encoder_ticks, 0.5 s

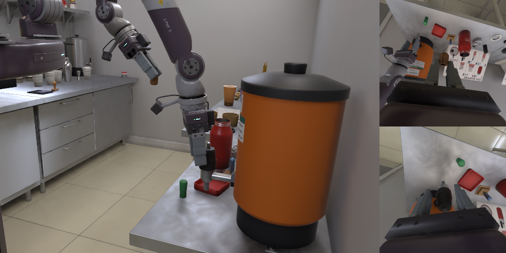R joints -1 52 32 68 0 20 -1, 537 -181 152, 14 0 -99, -3 100 0, 56. L joints -22 13 32 128 1 -33 -1, 425 46 328, 61 -24 -76, 37 93 1, 21. Torso joints 895. Base. Camera 434 -897 430, 11 96 -27, 99 -10 4
2037,2639,2412,2825,2048,2271,2038,56,1801,2195,2408,3501,2056,1670,2040,21,895,0,0,2048

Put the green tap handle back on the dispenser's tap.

1987,2497,2680,3002,2034,1684,2048,48,1802,2196,2408,3499,2056,1671,2040,17,895,0,0,2048
